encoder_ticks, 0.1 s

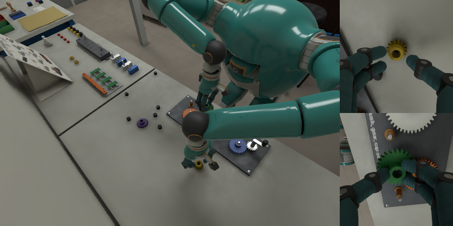R joints 146 41 -98 115 110 -68 93, 385 27 79, 5 0 -100, 100 8 5, 14, tips 0 -17 145, 12 15 146, -12 15 147. L joints 133 58 -106 86 -66 76 40, 568 167 47, -6 1 -100, 99 -16 -6, 26, tips 0 22 146, 12 -21 147, -12 -21 147. Torso joints 353. Base. Camera 747 326 639, -32 -52 -79, -77 62 -10
3705,2512,936,3352,3297,1270,3106,14,0,-17,145,12,15,146,-12,15,147,3565,2713,837,3031,1294,2908,2501,26,0,22,146,12,-21,147,-12,-21,147,353,0,0,2048

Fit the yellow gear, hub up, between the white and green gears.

3703,2514,935,3353,3295,1271,3106,0,0,-11,143,12,10,145,-12,11,145,3563,2712,837,3031,1292,2905,2501,27,0,22,146,12,-22,147,-12,-20,147,353,0,0,2048
